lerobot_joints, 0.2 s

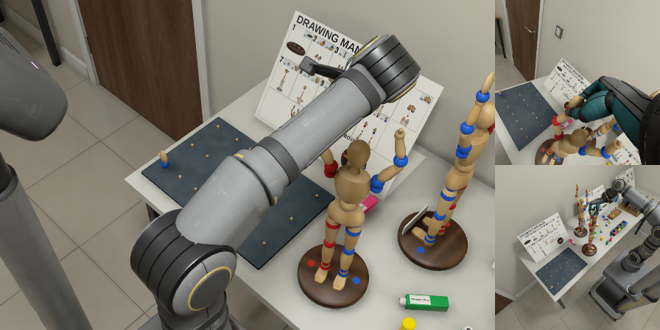R joints 11 -11 8 91 34 72 -20, 417 107 1293, -11 33 -94, 93 36 2, 0, tips 14 31 105, 14 48 105, 5 37 55. Torso joints 591. Base. Camera -124 -261 1885, 46 47 -76, 71 -70 -1
{"j1.pos": 10.9, "j2.pos": -10.8, "j3.pos": 7.9, "j4.pos": 90.9, "j5.pos": 33.8, "j6.pos": 71.6, "j7.pos": -19.8, "grip.pos": 0, "thumb_x.pos": 14.4, "thumb_y.pos": 30.9, "thumb_z.pos": 104.7, "index_x.pos": 13.7, "index_y.pos": 48.0, "index_z.pos": 105.0, "middle_x.pos": 5.2, "middle_y.pos": 36.9, "middle_z.pos": 54.8, "t1.pos": 591.4, "forward.pos": 0.0, "left.pos": 0.0, "turn_left.pos": 0.0}

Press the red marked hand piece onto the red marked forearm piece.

{"j1.pos": 10.8, "j2.pos": -10.8, "j3.pos": 8.0, "j4.pos": 91.9, "j5.pos": 33.7, "j6.pos": 71.1, "j7.pos": -20.1, "grip.pos": 0, "thumb_x.pos": 12.8, "thumb_y.pos": 38.5, "thumb_z.pos": 102.6, "index_x.pos": 14.4, "index_y.pos": 41.7, "index_z.pos": 102.9, "middle_x.pos": 5.1, "middle_y.pos": 36.9, "middle_z.pos": 54.6, "t1.pos": 590.9, "forward.pos": 0.1, "left.pos": -0.1, "turn_left.pos": 0.0}
